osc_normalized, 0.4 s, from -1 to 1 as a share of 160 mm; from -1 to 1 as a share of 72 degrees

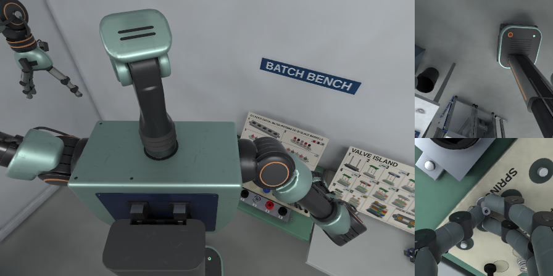R 261 -538 832, 0 0 -100, 96 30 0, 0, tips 0 -8 145, 12 9 147, -12 6 146. L 338 391 1446, 0 0 -100, 0 -100 0, 126, tips 0 75 145, 12 -74 147, -12 -74 147. Base. Camera -235 -92 1882, 66 0 -75, 0 -100 1

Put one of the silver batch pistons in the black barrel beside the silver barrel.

[0.005, 0.022, 0.196, 0.002, -0.006, -0.001, 1.00, 0.000, 0.000, 0.000, 0.000, -0.006, -0.004, 0.000, 0.000, 0.000, 0.000, 0.000, 0.000, 0.000, 0.000, 0.000, -1.00, 0.000, 0.000, 0.000, 0.000, 0.000, 0.000, 0.000, 0.000, 0.000, 0.000, 0.000, 0.000]
